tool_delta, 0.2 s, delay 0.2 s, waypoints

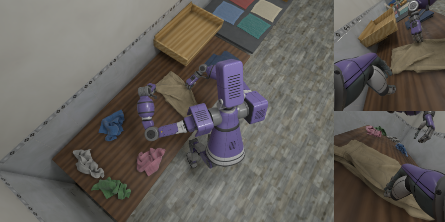R 233 1551 918, -10 99 -13, -83 -16 -53, 0, tips 17 39 125, 22 50 126, 8 48 126, -12 47 122. L -85 1380 767, 0 100 0, -31 0 -95, 30, tips 15 -24 124, 21 -69 125, 4 -69 125, -12 -70 122. Base. Camera 1583, 2 91 41, 100 -2 0

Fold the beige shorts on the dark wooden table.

R499494501495502501500t502533484i498481491m498490495r500500500 L500500500499500500499t500501500i500500500 B500500500
